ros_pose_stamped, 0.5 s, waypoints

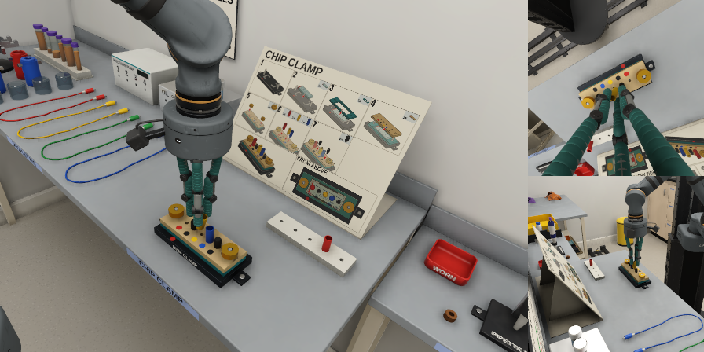R 264 -358 85, 0 0 -100, 76 65 0, 17. Base. Camera -195 -233 502, 72 -39 -57, -40 -91 10
pose: {position: {x: 0.2640, y: -0.3575, z: 0.0850}, orientation: {x: -0.417, y: -0.909, z: -0.002, w: 0.000}}
gripper: {position: 0.0174}
base: {forward: 0.0000, left: 0.0000, turn_left: 0.000}

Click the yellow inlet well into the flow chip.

pose: {position: {x: 0.2648, y: -0.3554, z: 0.0829}, orientation: {x: -0.416, y: -0.906, z: 0.072, w: 0.039}}
gripper: {position: 0.0136}
